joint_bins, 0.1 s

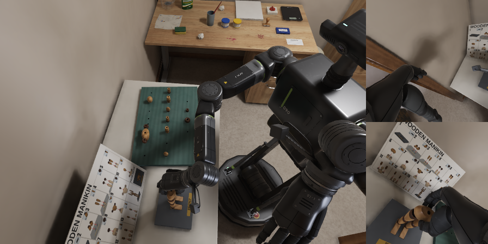R joints 84 -2 -89 61 44 -91 95, 599 22 192, 5 -3 -100, 85 -52 6, 30, tips 15 22 124, 24 67 125, 7 68 125, -10 43 56, -22 42 50. L joints 124 47 -79 99 81 -116 74, 434 265 527, 0 0 -100, -87 -50 0, 96, tips 15 12 123, 21 -106 124, 4 -106 125, -13 -107 122, -28 -104 102. Torso joints 385. Base. Camera 649 271 1050, -22 -51 -83, -91 41 -1

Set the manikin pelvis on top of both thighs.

127 128 128 128 128 128 128 41 128 128 128 128 128 128 128 128 128 128 128 128 128 128 128 128 128 128 128 128 128 128 255 128 128 128 128 128 128 128 128 128 128 128 128 128 128 128 128 128 128 128
